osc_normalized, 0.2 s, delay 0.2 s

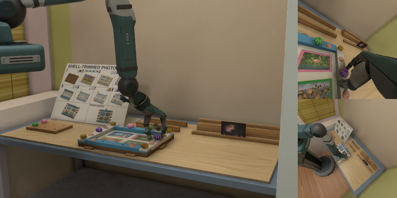R 548 -114 858, 0 -2 -100, 97 -24 1, 22, tips 15 21 124, 15 73 125, 7 44 74. Base. Camera -268 -1136 1259, 60 78 -19, 79 -61 -1

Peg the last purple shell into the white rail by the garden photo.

[0.017, -0.003, 0.001, 0.000, 0.000, 0.000, 0.56, 0.000, 0.000, 0.000, -0.003, -0.006, 0.002, 0.000, 0.000, 0.000, 0.000, 0.000, 0.000]
